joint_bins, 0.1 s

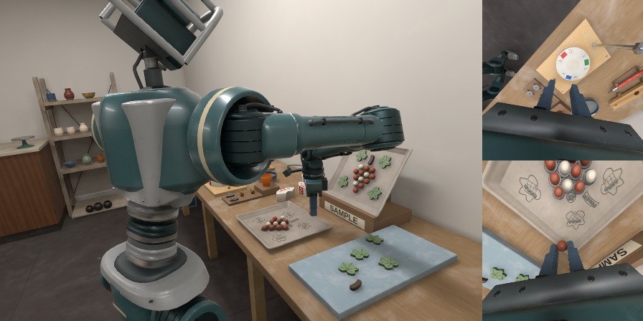R joints 86 33 -109 94 -95 69 120, 468 -142 85, 0 0 -100, 85 53 0, 19. L joints 88 43 -84 40 86 -92 97, 591 460 222, 1 -1 -100, 99 17 1, 30. Torso joints 432. Base. Camera -327 -569 528, 70 66 -27, 66 -75 -8

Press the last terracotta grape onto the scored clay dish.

125 116 129 122 126 128 135 37 128 128 128 129 128 128 128 69 128 128 128 128
